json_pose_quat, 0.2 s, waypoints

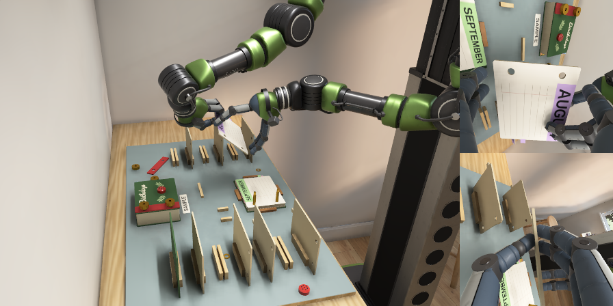R 519 -146 1040, -73 -55 -41, -58 17 80, 0, tips 0 -8 145, 12 7 146, -12 6 146. L 484 -65 1016, 65 -14 -75, 75 0 66, 120, tips 0 69 145, 12 -68 147, -12 -68 146. Base. Camera 726 867 1484, -21 -85 -48, -97 23 1
{"right": {"position": [0.519, -0.146, 1.040], "rotation": [0.532, 0.634, -0.550, -0.114], "gripper": 0.000, "thumb": [0.000, -0.008, 0.145], "index": [0.012, 0.007, 0.146], "middle": [-0.012, 0.006, 0.146]}, "left": {"position": [0.484, -0.065, 1.016], "rotation": [0.292, 0.678, 0.643, 0.203], "gripper": 0.120, "thumb": [0.000, 0.069, 0.145], "index": [0.012, -0.068, 0.147], "middle": [-0.012, -0.068, 0.146]}, "base": [0.000, 0.000, 0.000]}

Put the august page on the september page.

{"right": {"position": [0.520, -0.146, 1.040], "thumb": [0.000, 0.005, 0.138], "index": [0.012, -0.005, 0.141], "middle": [-0.012, -0.006, 0.141]}, "left": {"position": [0.492, -0.067, 1.008], "rotation": [0.293, 0.678, 0.643, 0.203], "gripper": 0.118, "thumb": [0.000, 0.066, 0.145], "index": [0.012, -0.066, 0.147], "middle": [-0.012, -0.066, 0.146]}}
